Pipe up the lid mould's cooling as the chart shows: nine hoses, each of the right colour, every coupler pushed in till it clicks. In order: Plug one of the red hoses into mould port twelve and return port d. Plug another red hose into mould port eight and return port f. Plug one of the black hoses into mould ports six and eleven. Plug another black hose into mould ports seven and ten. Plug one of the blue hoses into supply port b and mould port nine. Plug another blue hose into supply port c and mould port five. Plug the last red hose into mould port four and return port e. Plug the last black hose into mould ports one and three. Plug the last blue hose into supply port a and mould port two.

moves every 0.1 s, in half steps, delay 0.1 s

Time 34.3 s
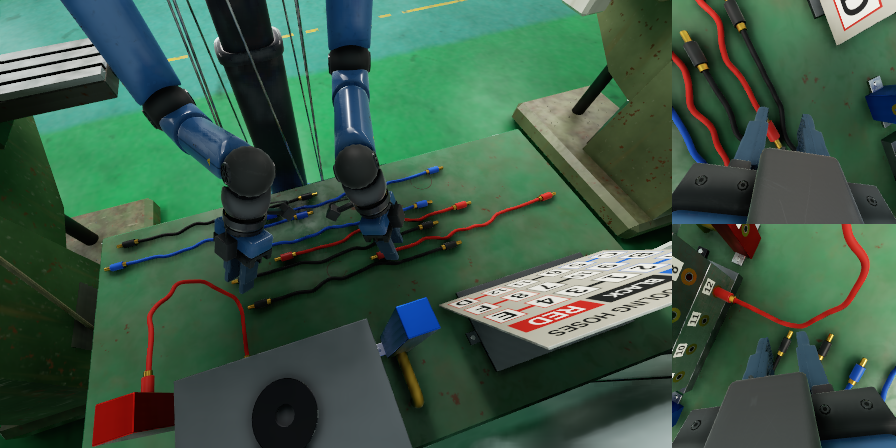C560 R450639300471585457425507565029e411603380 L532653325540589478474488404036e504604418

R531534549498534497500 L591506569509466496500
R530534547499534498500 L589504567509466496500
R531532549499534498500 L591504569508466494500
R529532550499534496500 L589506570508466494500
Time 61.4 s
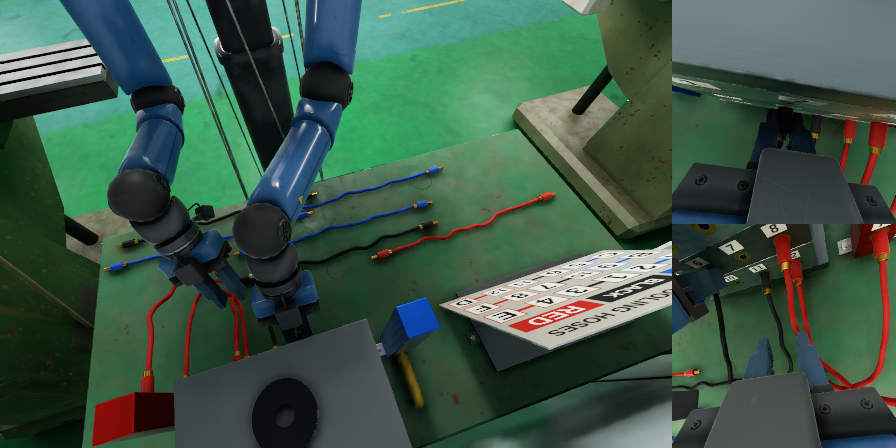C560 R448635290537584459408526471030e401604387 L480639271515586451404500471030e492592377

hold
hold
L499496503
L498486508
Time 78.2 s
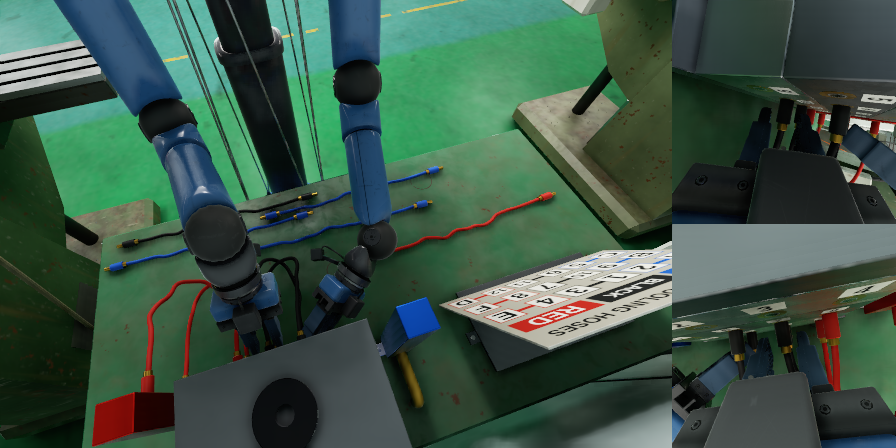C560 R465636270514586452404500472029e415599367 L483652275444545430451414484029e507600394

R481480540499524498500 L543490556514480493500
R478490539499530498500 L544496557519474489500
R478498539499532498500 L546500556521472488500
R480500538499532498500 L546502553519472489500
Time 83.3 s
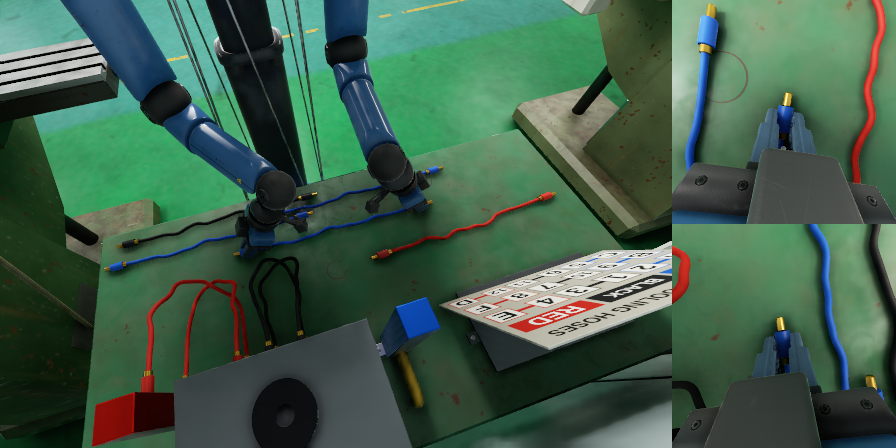C560 R439666328452587486473500596015e406604386 L549666359548587514528500404016e502604428

R500498500 L498498501
R500488500 L498488501
R501474502499500498500 L500476500
R501458502493500497500 L499460498
R502448499485500496500 L497452499
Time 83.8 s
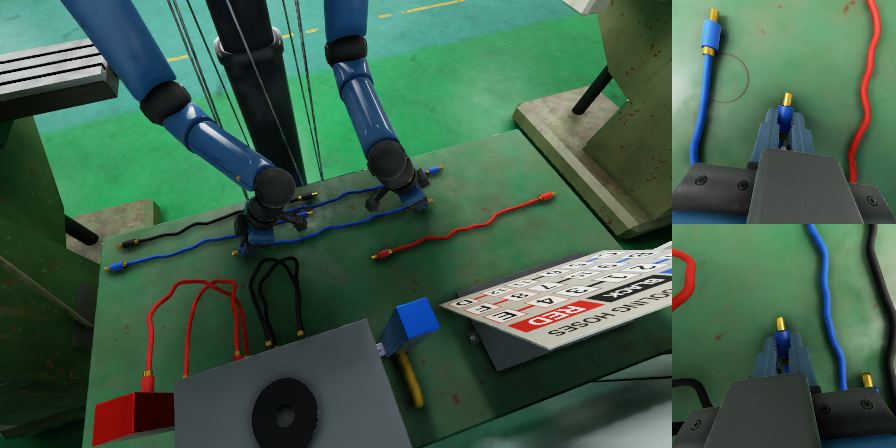C560 R439662328453587485473502596015e405604387 L549662359548587514528500404016e502604428

R500458500485500496500 L496462501
R501474502489500498500 L497476499
R500488500
R502496499
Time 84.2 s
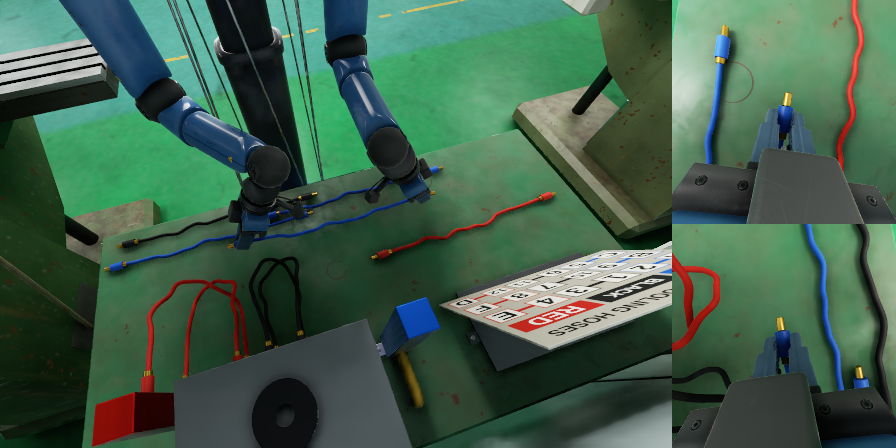C560 R439654328455586477473511596015e402604389 L548655359548587514528500404016e502604428

hold
hold
hold
R501494494500494500500 L500496493498504501500
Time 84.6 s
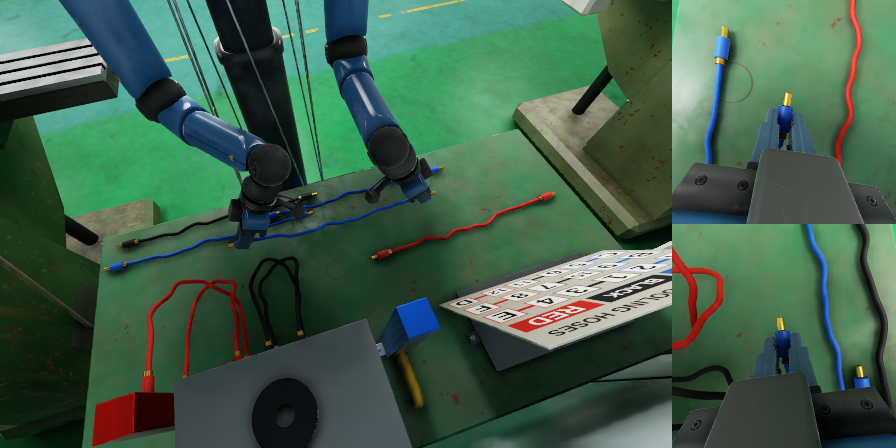C560 R440654327455586477473511596015e402604389 L548655358548587514528500404016e502604428

R502486489501486502500 L502492482498512501500
R508476483503478505500 L502490467497522502500
R512468475505472507500 L502488453493530505500
R519464470505466507500 L502488446491534504500
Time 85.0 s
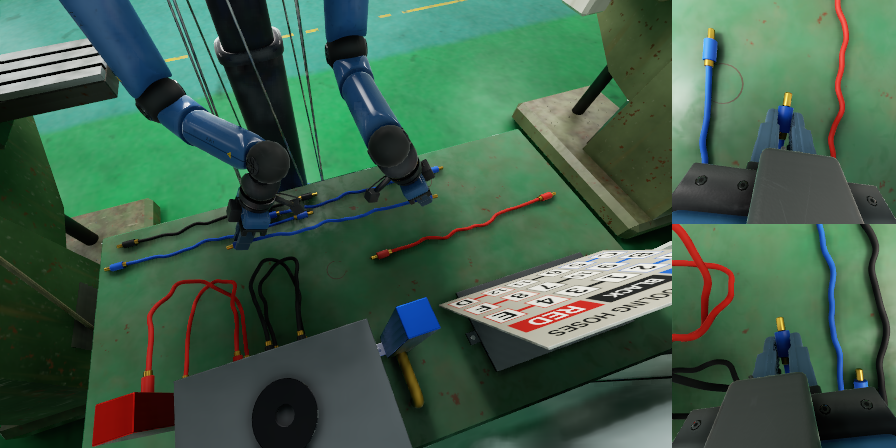C560 R441650324456586473460509591015e403604388 L548653353548588506515498401015e502604427

R524466471505464507500 L498488443491534504500
R532466473505464507500 L495488443491536504500
R538466474505464507500 L492490442492536506500
R546466471505464507500 L488492443492536506500
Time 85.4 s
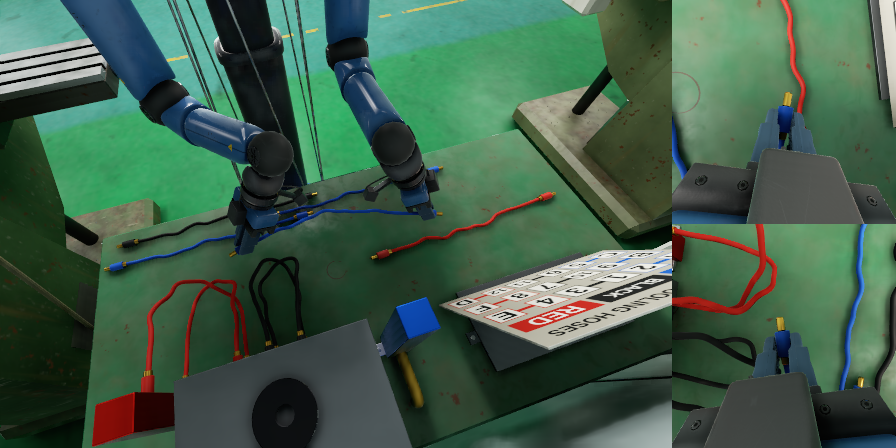C560 R447643318460585464437503577015e407604386 L548651340544589488488492401015e502604424

R553468471505464507500 L485492442491536504500
R561470473505464507500 L485490442491536504500
R566470472506464505500 L483488444492536506500
R569474470506464505500 L481486443492536506500
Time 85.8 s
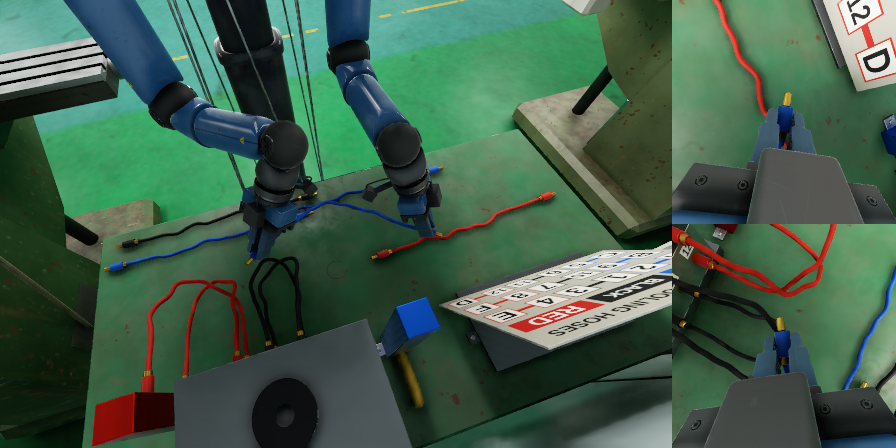C560 R459636312467584457418496557015e415602380 L545649327535589471462485409015e503604421

R571480469506464505500 L479484444492536506500
R570490467503464505500 L477484445492536506500
R566498465503464505500 L477482445491534504500
R559508462503464505500 L474482448491534504500
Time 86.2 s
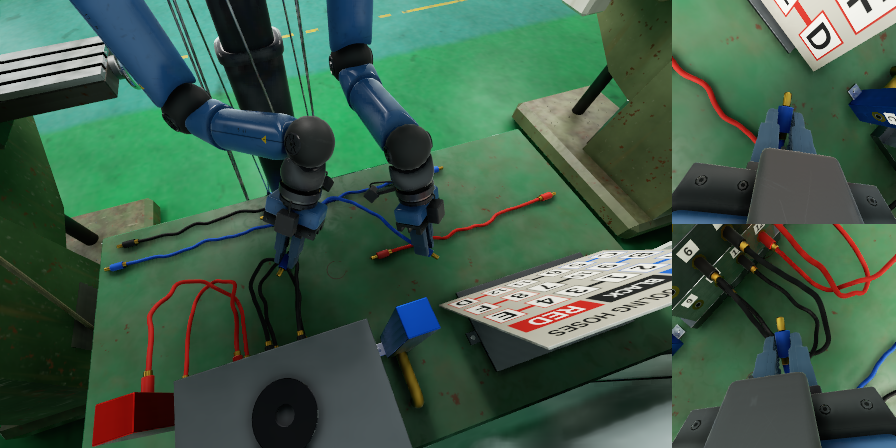C560 R475632304475584452406490531016e425599374 L540646315522588457439478424015e505604415

R554520458504464502500 L471482447492536506500
R547534456503462501500 L467482448492536506500
R541542453501462502500 L461482447492534506500
R531552453501464504500 L455486448492534506500
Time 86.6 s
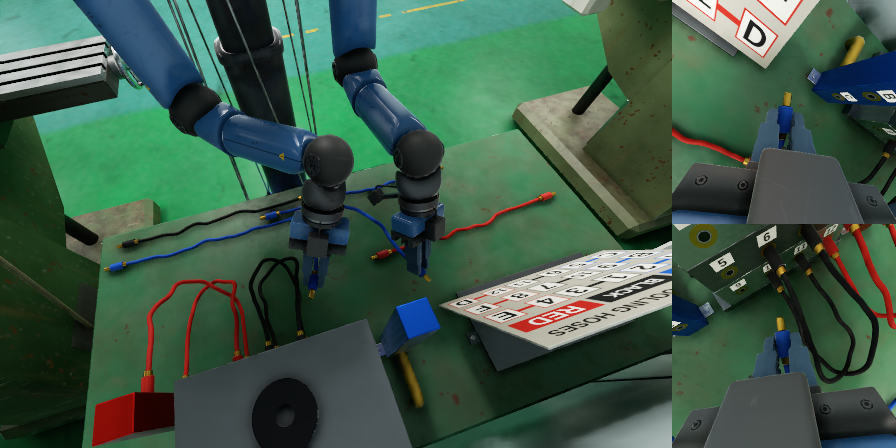C560 R486638295487585449401486503016e429596370 L533642303506585448422471445015e507603408

R522558451501466504500 L452488451492532503500
R514558457502470503500 L452490458492528503500
R508550463501474502500 L455494466495524503500
R503536476501482502500 L465496478497516502500
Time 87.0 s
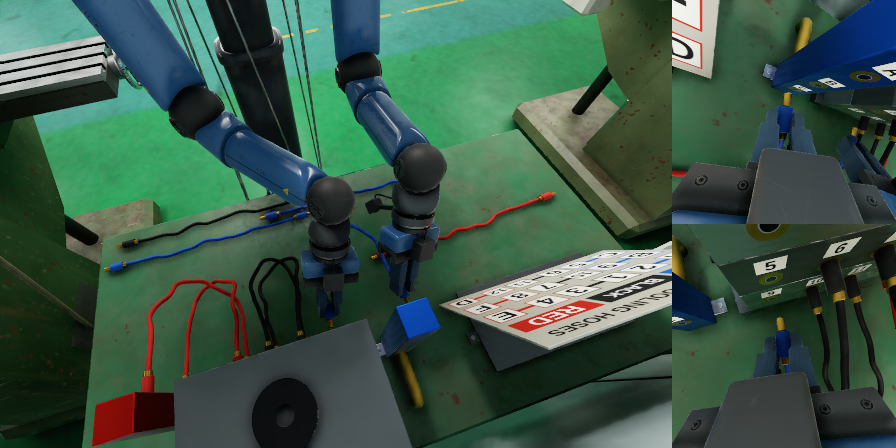C560 R491650284496586448404483478016e431594365 L523640292491582443412467466015e508602402

R498520487500492500500 L479496487498510501500
R499508496500496500500 L489498495498504501500
hold
hold
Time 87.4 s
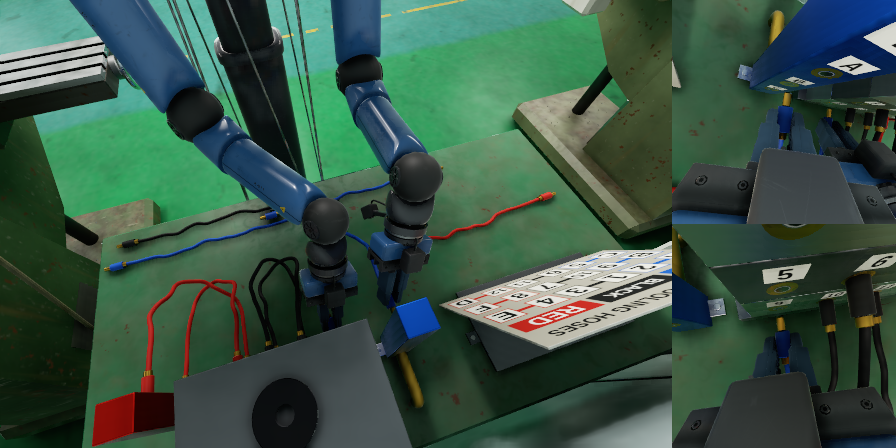C560 R491655281499586448406482472016e432594363 L519639290487581443410466472015e508602400

hold
R499500498 L502500499
R499500496 L505500497500502500500
R502498492 L505498494
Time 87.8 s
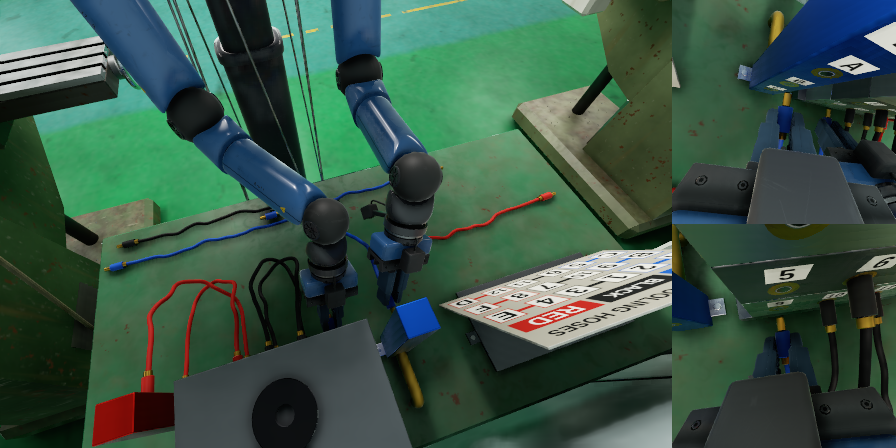C560 R491655281499586448406482472016e432594363 L519639289486581443410466473015e508601400

R502498489 L505498489
R504498485 L504498485
R505498482 L505498482
R507500478 L507500478
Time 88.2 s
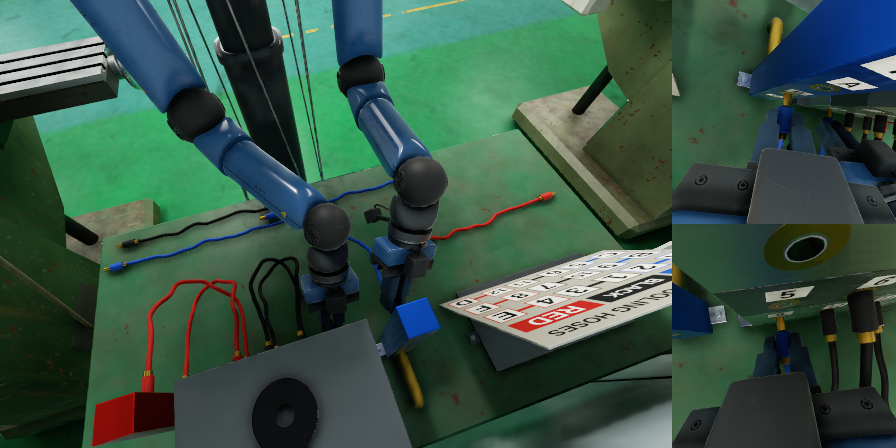C560 R492654278499586449406482471016e433592361 L520639286486581443410466473015e509601397

R509500470 L510500472
R510500464 L512500465
R510500462499502498500 L515500461
R512500460 L515500458
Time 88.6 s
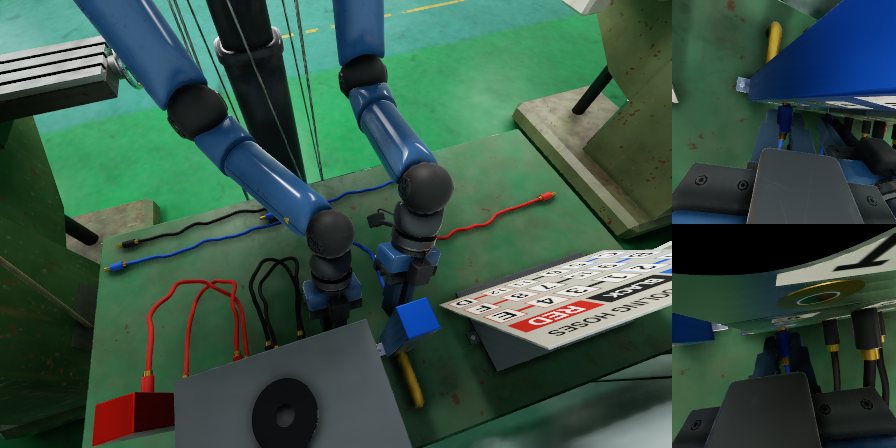C560 R493654275499587450406482472016e437589356 L521639284485582445410466473015e511599392

R510500464 L512500465
L512500465
hold
hold
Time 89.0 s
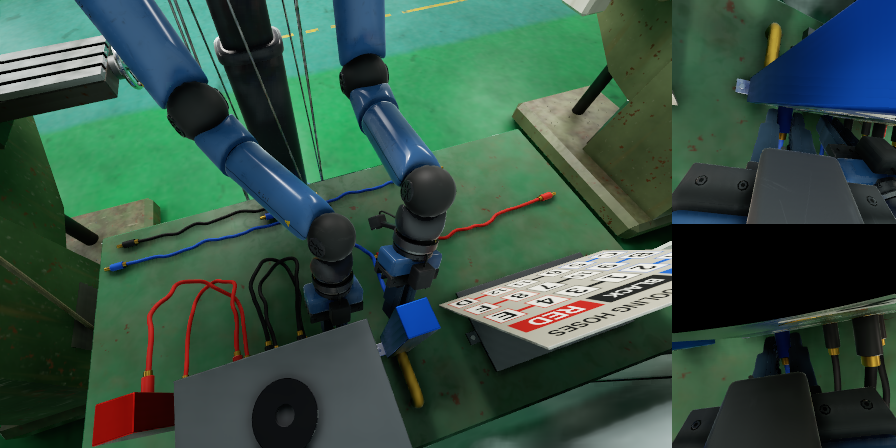C560 R493654275498587451406482472015e438588355 L521639284485582445410466473015e511598391

R508500476 L509500474
R504500485 L506500484
R501500497 L502500496
R497498507 L499500506496498498500
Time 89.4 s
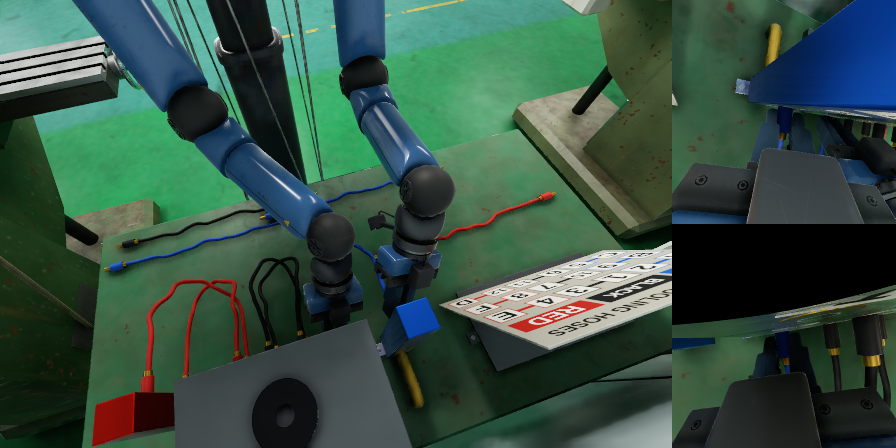C560 R493655275499586449406483472015e436590358 L521639284485582444410466473015e510600393

R496498508 L498500508
R496498508
hold
hold
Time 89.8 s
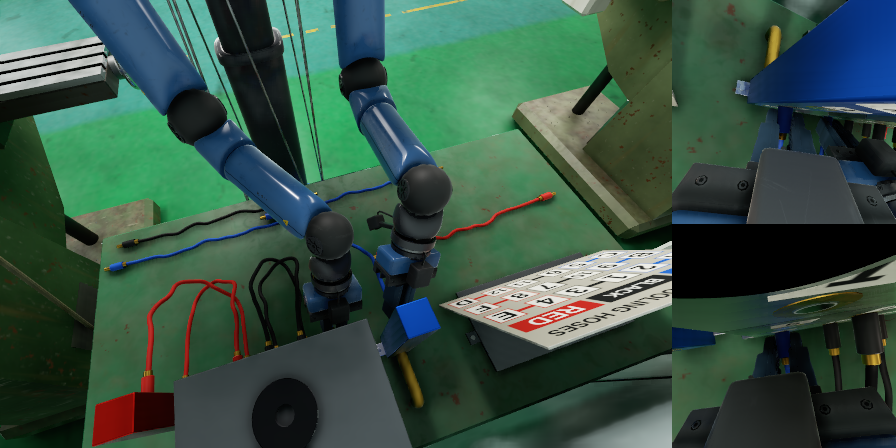C560 R493655275500586448406483472015e435591359 L521639284486581443410466473015e510600395

R496498508501500502514 L498498508500500500514
hold
hold
hold
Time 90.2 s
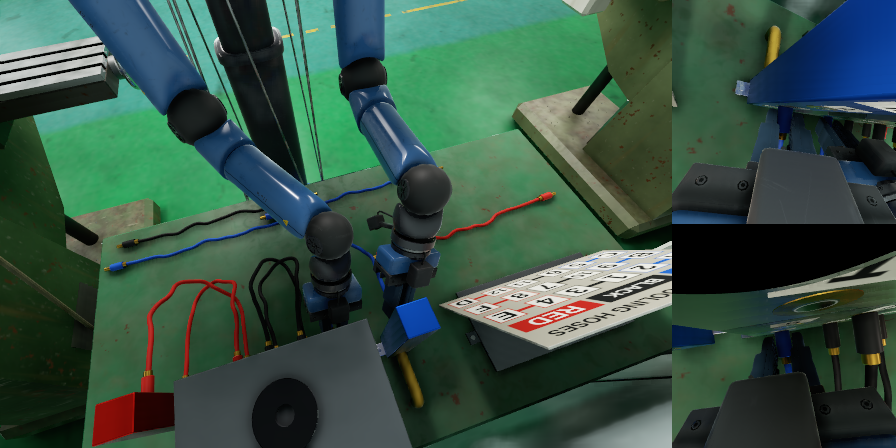C560 R493655276499586449406483472030e434591359 L521639284486581443410466473022e510600395

hold
hold
R499496503 L503498501
R500488507 L505488507
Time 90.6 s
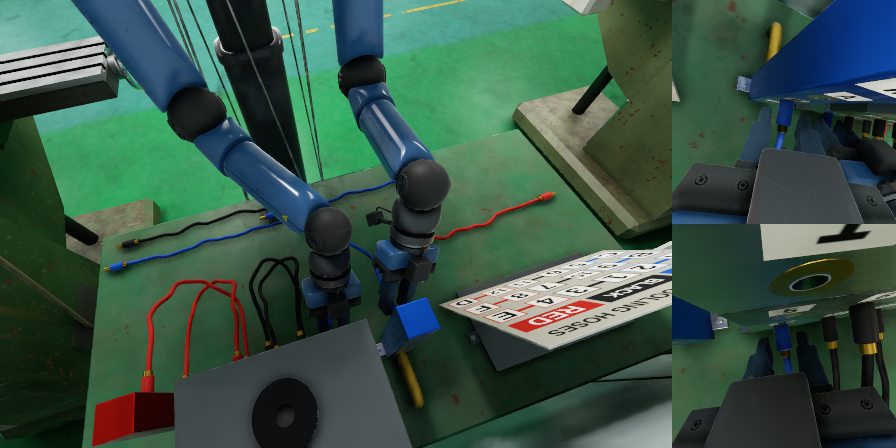C560 R492654277499586449406482472029e434591360 L521639285486581443410466473029e510600396

R500470517499504498500 L507480522502496499500
R497448531499508498500 L516474538502492499500
R487434545498516497500 L523478552503484501500
R477428555498524497500 L527492564504474499500
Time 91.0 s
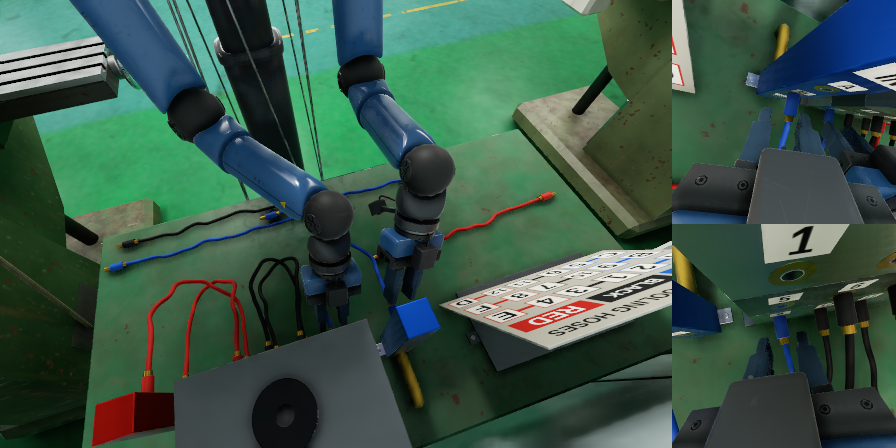C560 R491644283497585448404484479029e431594365 L524634293490582444412467466029e509602401

R465436558498530497500 L525504568508468497500
R449452557497536495500 L518512570509466496500
R435468557498538497491 L509518566509464496507
R426482555498538497500 L501520565509464496500
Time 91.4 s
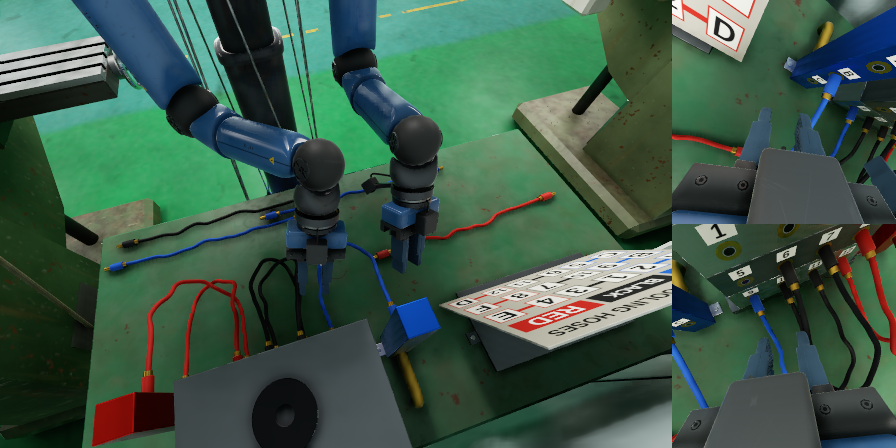C560 R481633296487585448401487504029e425599373 L529637308506585448423471443029e505604414

R422496553498538497500 L493520565508464494500
R420506552501538497500 L492520566508464494500
R421514551501538497500 L493520568509464496500
R425520549498538497500 L495520567509464496500
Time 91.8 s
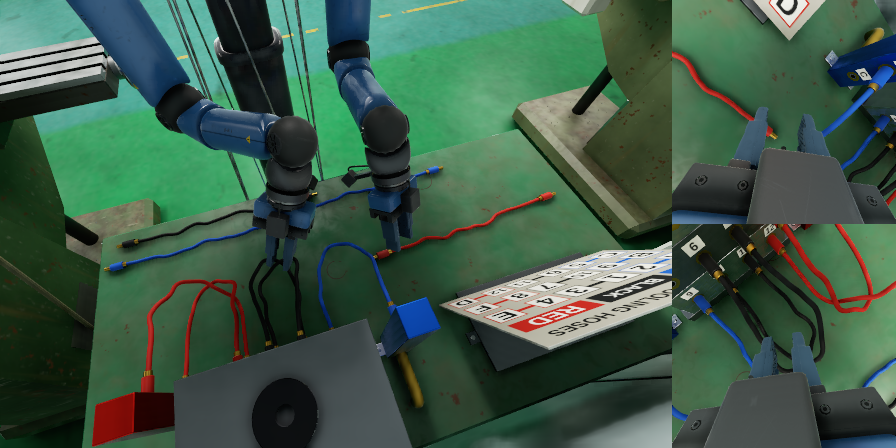C560 R464633308476585453406491532020e415602380 L527641323523588458441478422036e503604425

R426524548498538497500 L495520567508464494500
R427528545499538498500 L495520567508464494500
R428530544499538498500 L495520567509464496500
R431532545498538497500 L494520569508464497500
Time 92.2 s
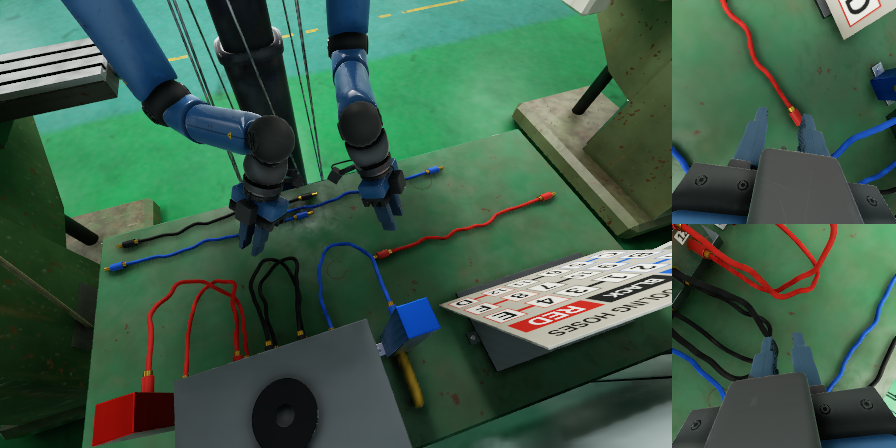C560 R447639318465585460418494557020e404604388 L526646338536589472465485408036e503603434

R431534545498536497500 L494520569508464494500
R431532545501536497500 L491520569509464496500
R431532545501538497500 L491518569509464496500
R431532545498538497500 L491518569509464496500
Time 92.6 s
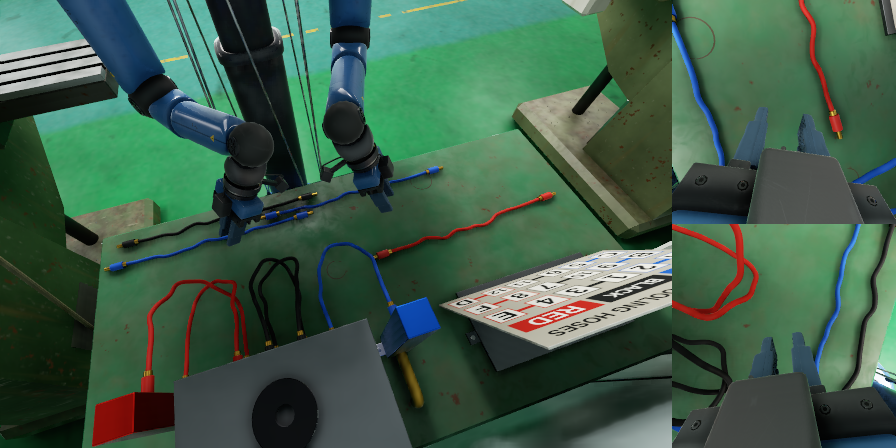C560 R432647328458586471438496578020e395604395 L524650354544589489491492401036e505602440

R432530546498536497500 L488520568509464496500
R432530546499536496500 L488518568509464496500
R439528542499534498500 L490516563507468495500
R450522537499528498500 L493514553507472495500
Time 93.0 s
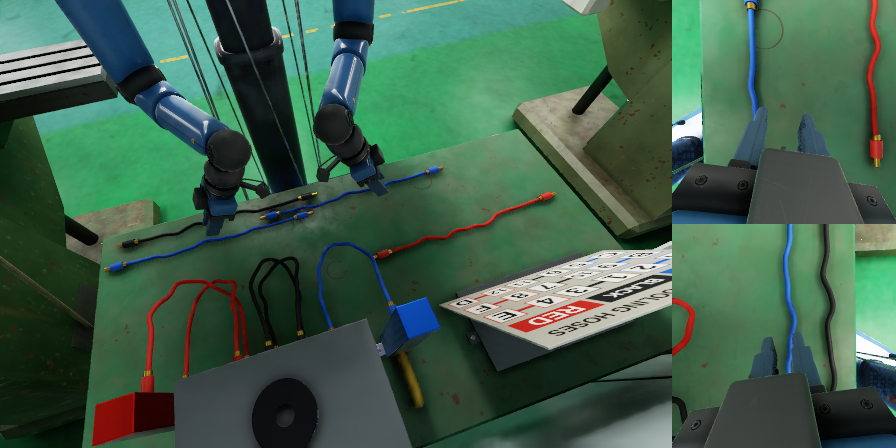C560 R417653338453586482462499592020e386602403 L522654368548587507518498402036e507601443

R466516525499520498500 L496510537506480498500
R482508512500510500500 L496506519503490501500
R493504505
hold
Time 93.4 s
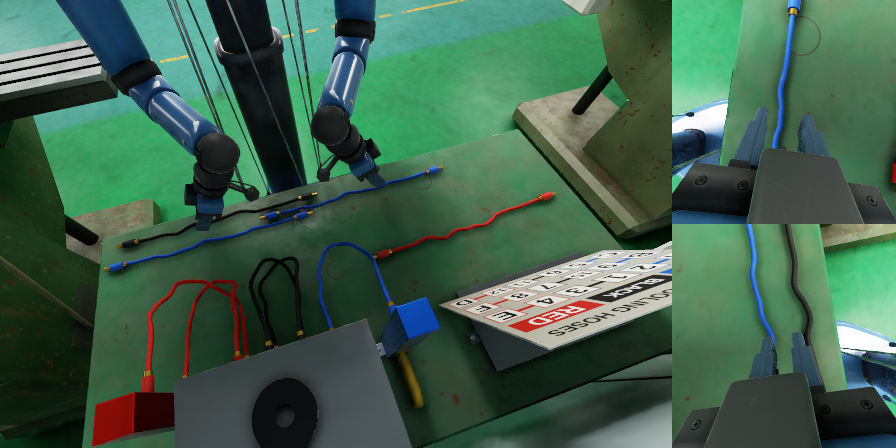C560 R412656342452587486471500596020e384601407 L521655374548587513527500404036e508601445

R500500500500500500500 L500500500
hold
hold
B500503500
B500511501
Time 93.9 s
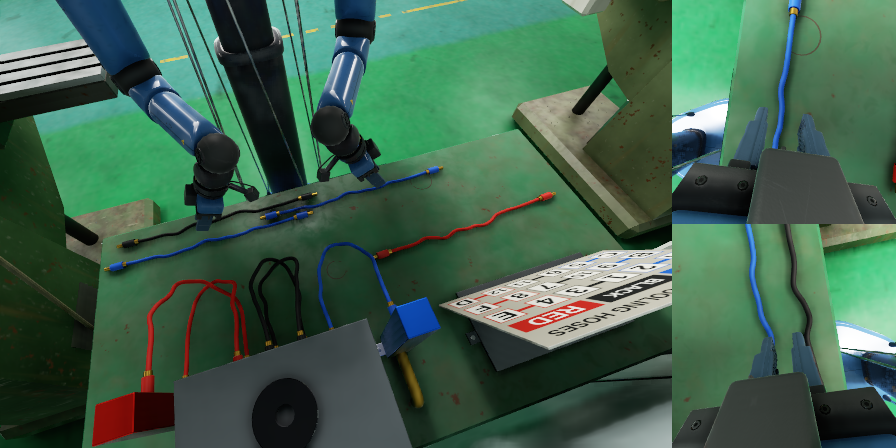C560 R412656342452587486471500596020e385601407 L521655374548587513527500404036e508601445

B500523501
B500534502
R509496503 B501542502
B501547502
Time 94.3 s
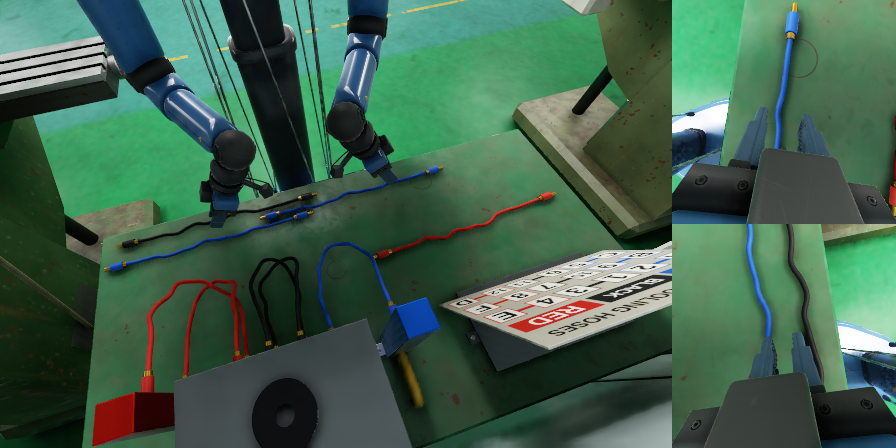C560 R426656345453587486470500596020e398601410 L534655378548587514528500404036e521601449

B501548503
B501546503
B501540502
B500533502
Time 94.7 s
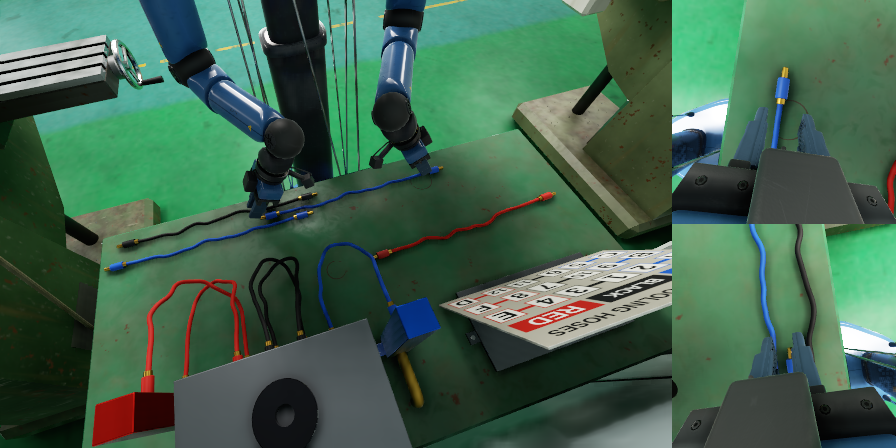C560 R447655351452587485470499595020e418601415 L556656384547587514528500404036e541601455

B500523501
B500511500
hold
hold
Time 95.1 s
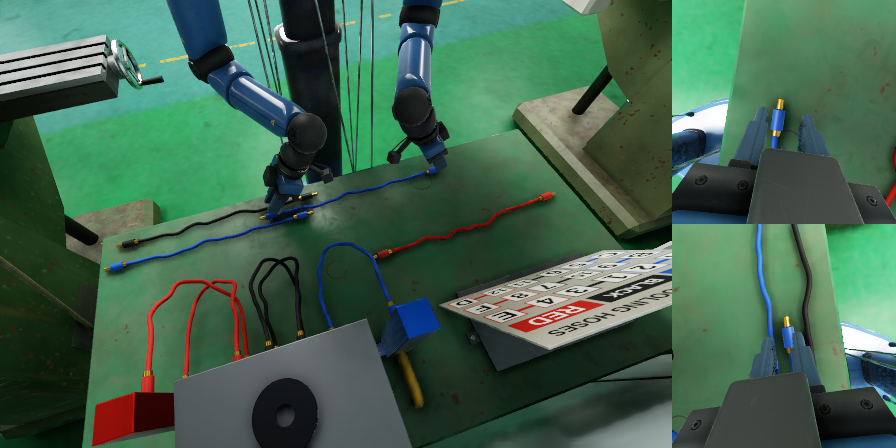C560 R453655352452586485469500595020e424601417 L562656386547587514529500404036e547601457

hold
hold
hold
R505510504 L505514504
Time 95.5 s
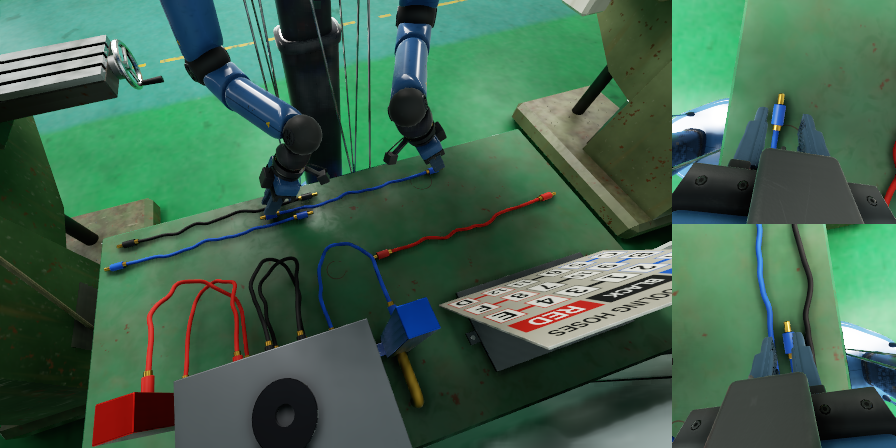C560 R452656352453587485469499595020e423601417 L561655386548587514529500404036e547601456

R502524506 L503526505500498500500
R496536505498502501500 L500534507
R495540503 L498538504500498500500
R498532501 L498534504
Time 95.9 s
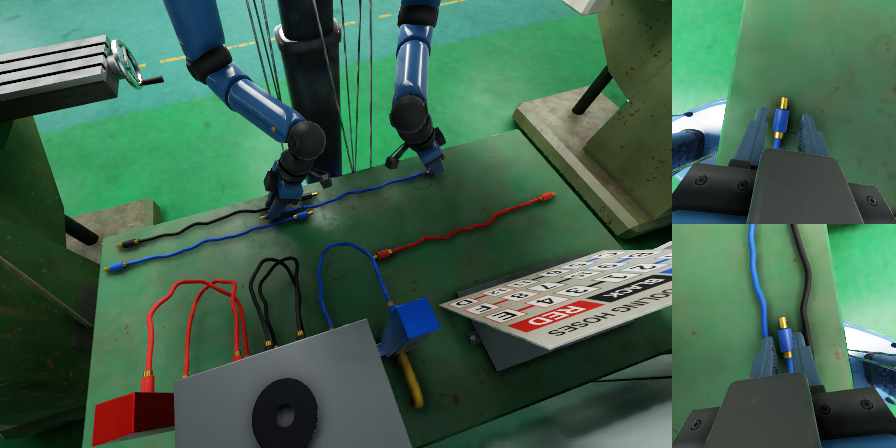C560 R452663353452586485470500595020e423601416 L561663387548587515530500405036e547601457

R501522502 L500524500
R503510501
L501502502
hold
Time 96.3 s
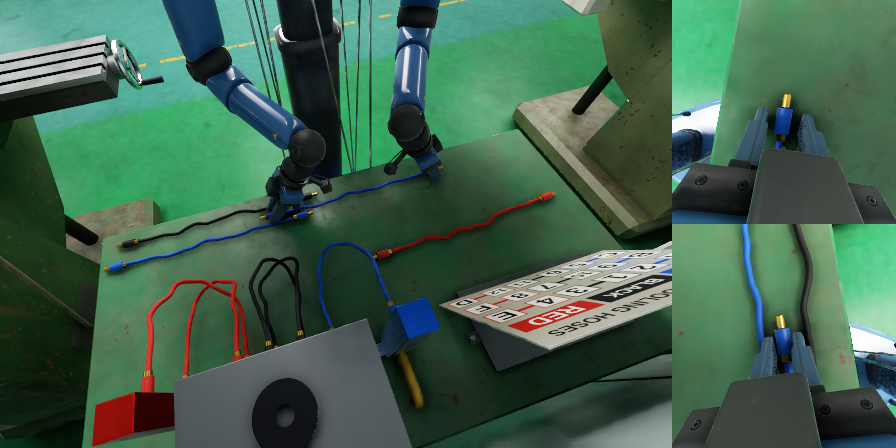C560 R452666353452586485470500596020e424601416 L561666387547587515530500405036e546601456

R498500501500500500480 L500500500500500500464
L499500498
R500500500
hold
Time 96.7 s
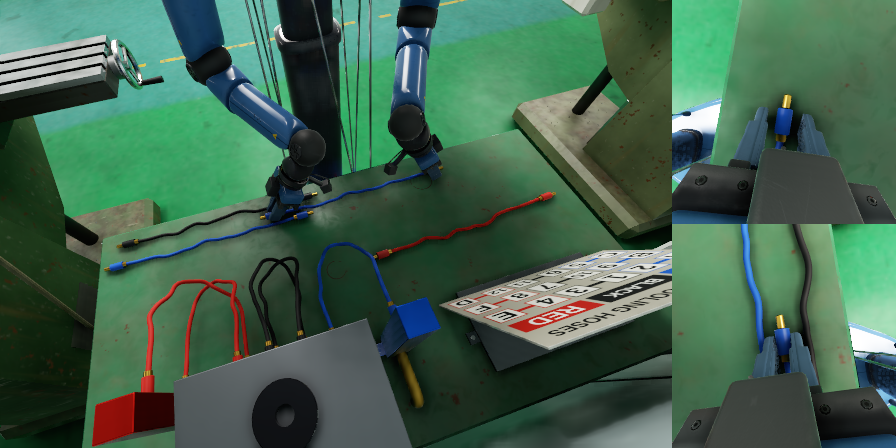C560 R452666353452586485470500596016e423601416 L561666387547587515530500405036e546601456

hold
hold
hold
hold
R500492500 L500492500
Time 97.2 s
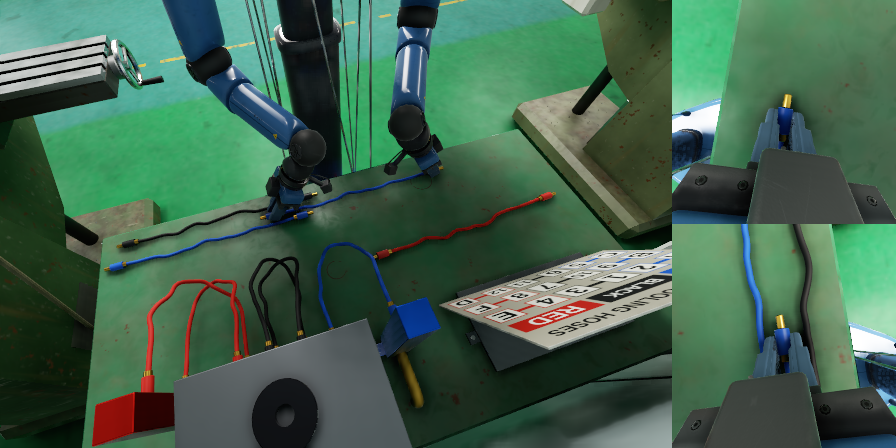C560 R452666353452586485470500596016e423601416 L561666387547587515530500405016e546601456

R500480500 L500482500
R500466500 L498466501
R501452502 L498450501
R501454502500500500500 L498452501
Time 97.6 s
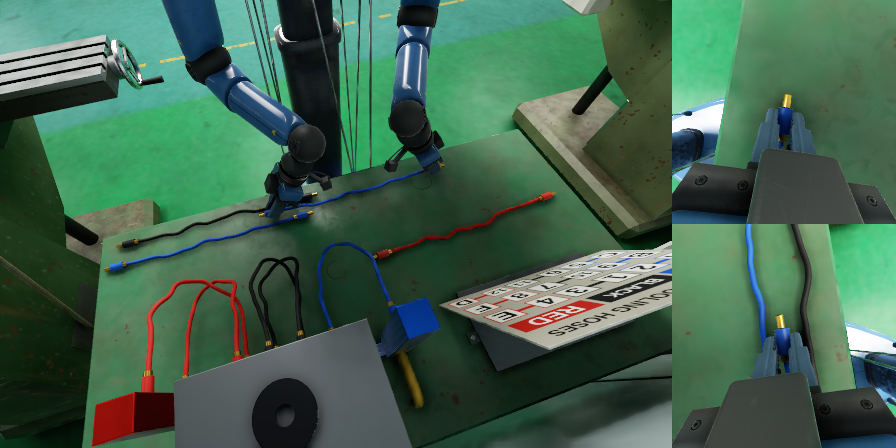C560 R452660353452586485470500595016e423601417 L561660387547587515530500405016e547601457

R501470502 L497470499
R502486499 L499488498
R502496499
hold
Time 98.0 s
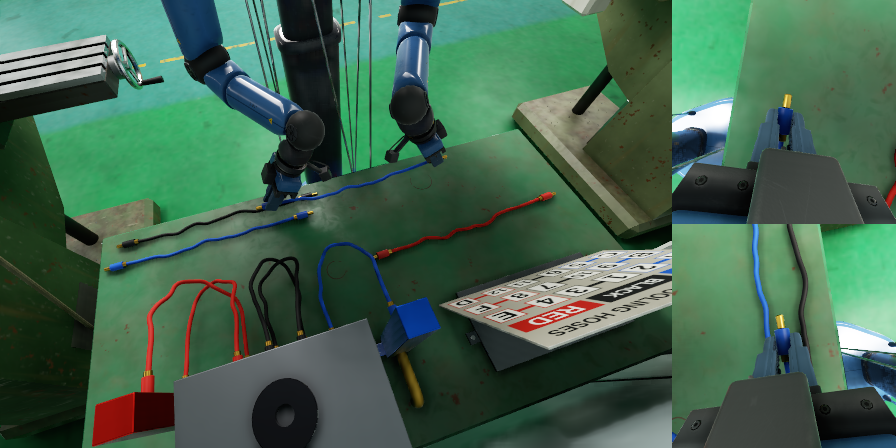C560 R453655353452586485470500595016e423601417 L561655387547587515530500405016e547601457

hold
hold
R502494492500496500500 L502496492497504502500
R504486481500490500500 L504494481492510503500
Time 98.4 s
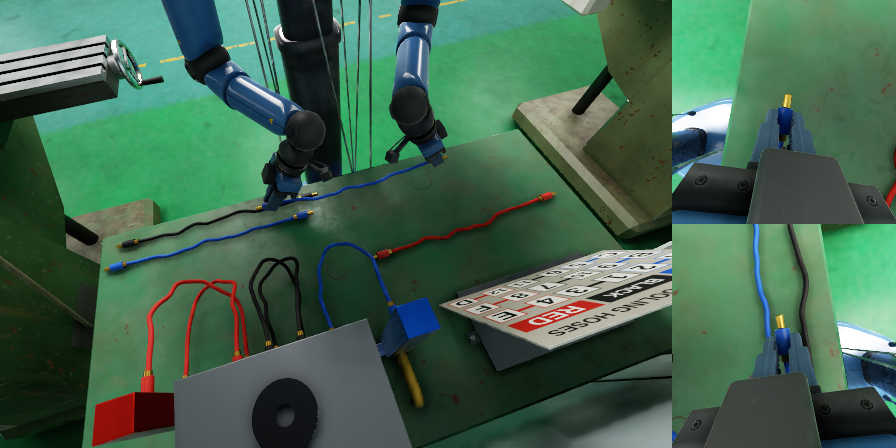C560 R453654353452586484469500595016e423601417 L561655386547587514529499404016e547601457

R506476467500480500500 L504494466487518506500
R511470456500474500500 L501492451484524508500
R517468450500470500500 L497492442481526511500
R520468448499468498500 L490494436479528512500
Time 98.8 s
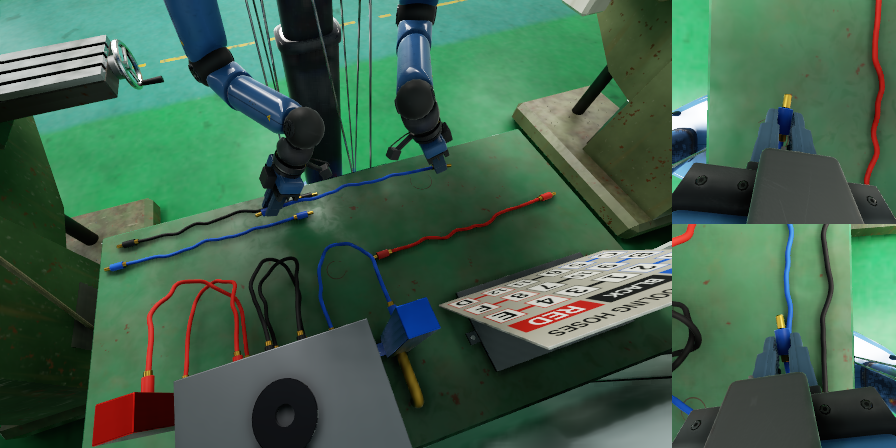C560 R455648344456586476452500588016e426602415 L561653376542590496513490401016e545600458

R526472449497468499500 L485494432479530512500
R528474449498468501500 L480494431478530510500
R529474451500468500500 L475496432476528511500
R532474451500468500500 L473498431477528513500
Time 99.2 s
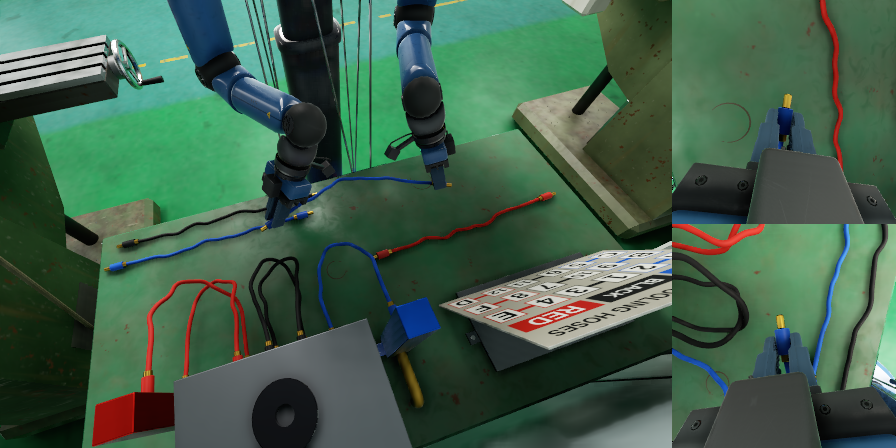C560 R461642332463586465432500573015e430603411 L557652361531591473493473404016e544601457

R534474450498468501500 L472498430479530512500
R534474450498470501500 L470498431479530512500
R533476453500470500500 L469498429479528512500
R535478452499468498500 L469498429479528512500
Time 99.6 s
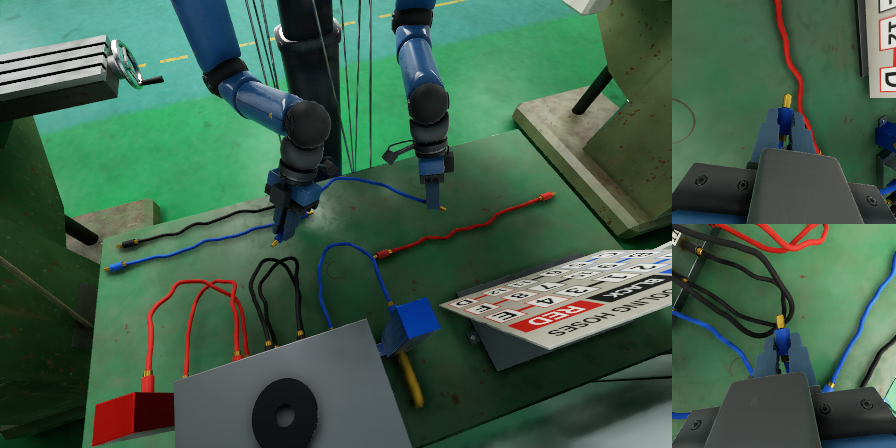C560 R469637321472586457416500554015e435604406 L550652345515587453475457413016e543602453

R535480452499468498500 L467498430479528512500
R533482453500468500500 L467498430479530512500
R533486453498468501500 L467498430479530512500
R532492451498468501500 L468498432479528512500
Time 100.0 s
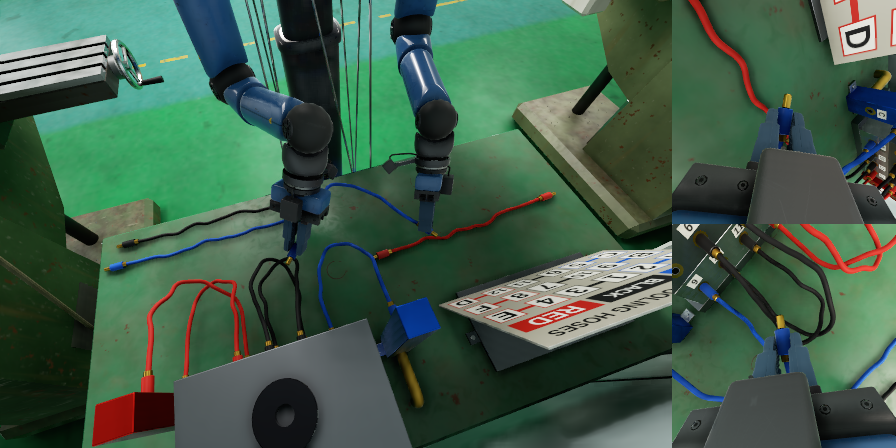C560 R476633310484586451405500532015e440604401 L543652329495579439461442429016e542603445

R532496451499468498500 L468496432479528512500
R531500450499470498500 L465496432479530512500
R529506451500470500500 L465496432479530512500
R529508451500468500500 L464498433479528512500
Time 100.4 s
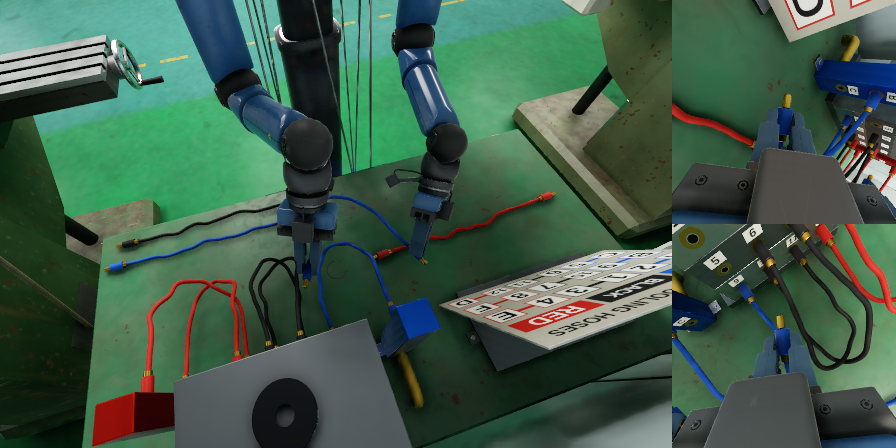C560 R483633299496586449400500508015e444604394 L536651314474567430453428449016e542604434

R528512449500468500500 L460500431479528512500
R527516450502470499500 L458504432479530512500
R523518453502470499500 L456508436481528511500
R520516458500472500500 L455510441482526510500
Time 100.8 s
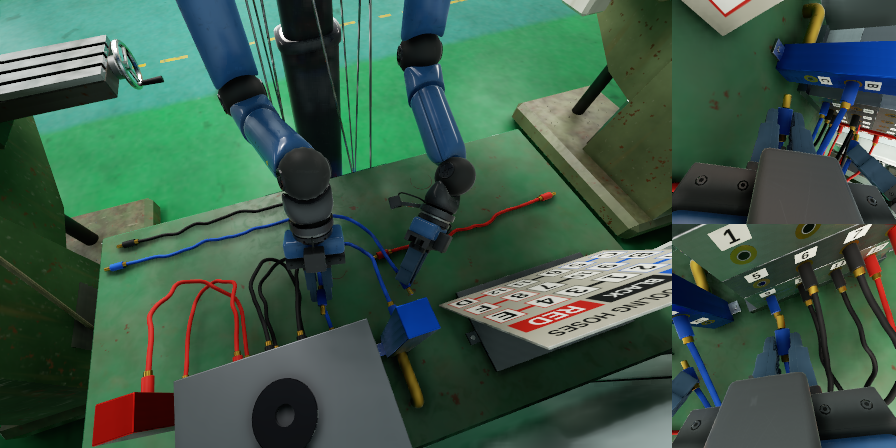C560 R489637288508586450401500484015e447602386 L527652299454552428451417472015e544603418

R515512465500478500500 L460510452486520507500
R511510478500484500500 L470508467490514507500
R505504489 L482506484495508503500
R503500498499496498500 L491502494498504501500
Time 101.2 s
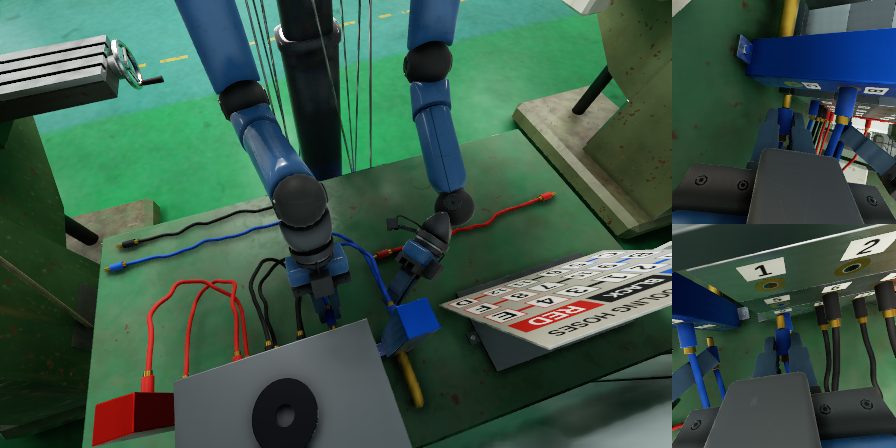C560 R492639282514586452404500472015e449601382 L520654290443544430452413484015e545600406

hold
R498500501500500500500
hold
R500500500
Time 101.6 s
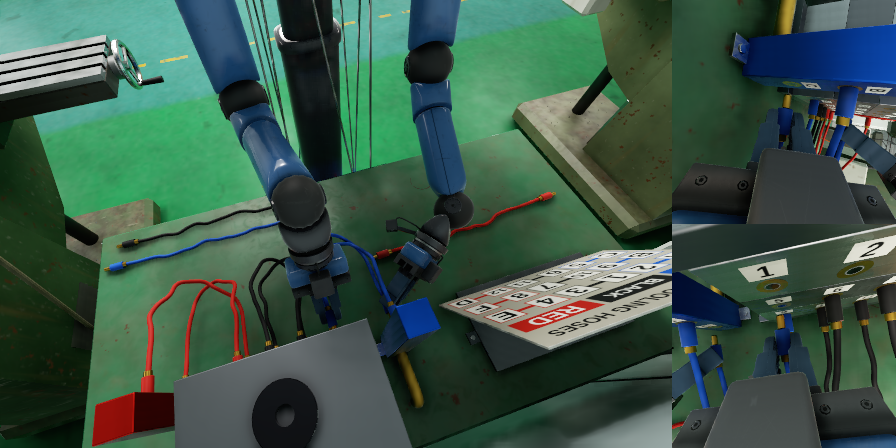C560 R492639282515586451404500471015e449601382 L520654290443544431452413485015e545600405

hold
R499498498 L499498498
R498498494 L497498495497502499500
R497500492 L497498492
